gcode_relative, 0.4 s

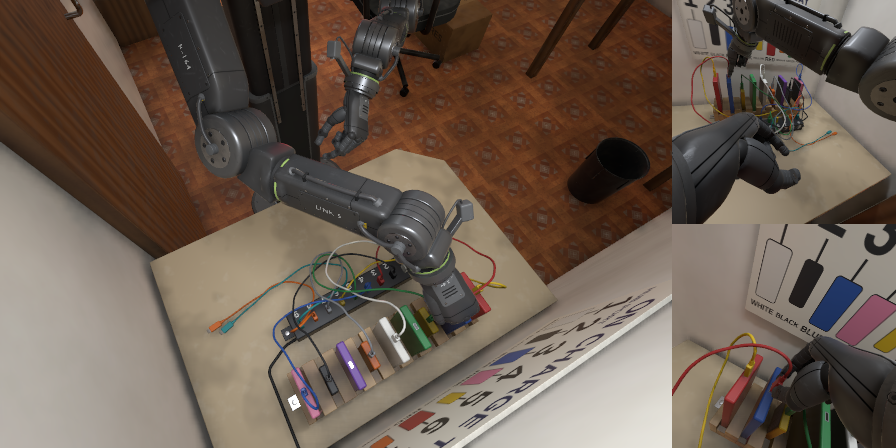R 672 -98 184, 3 29 -96, 99 -13 -1, 0, tips 12 32 104, 14 49 106, 5 38 52, -8 36 47, -18 35 42. L 313 -116 204, -19 -73 -66, -98 17 10, 11, tips 13 -23 104, 13 -56 105, 5 -37 62, -9 -34 55, -18 -33 50. Base. Camera 671 -340 759, -35 25 -90, 57 82 1

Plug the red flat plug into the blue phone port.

T1 G91 G1 X0.5 Y-0.2 Z1.2 A0.0 B0.0 C0.0 S0.2
T1 M100 (thumb) 0.5 -1.1 0.8
T1 M100 (index) 0.1 0.4 1.0
T2 G91 G1 X0.0 Y0.0 Z0.0 A0.0 B0.0 C0.0 S11.0
